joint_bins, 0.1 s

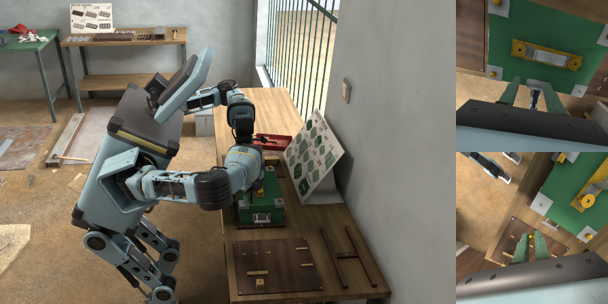R joints 140 38 -111 114 -76 78 -67, 449 -159 158, 0 0 -100, 67 74 0, 13. L joints 128 21 -94 107 -82 87 89, 441 39 164, 3 -1 -100, 6 -100 1, 48. Torso joints 400. Base. Camera 352 -1317 1089, 1 85 -52, 100 -2 0

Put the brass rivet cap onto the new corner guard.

127 120 129 128 128 125 135 1 129 141 128 134 128 129 122 112 128 128 128 128
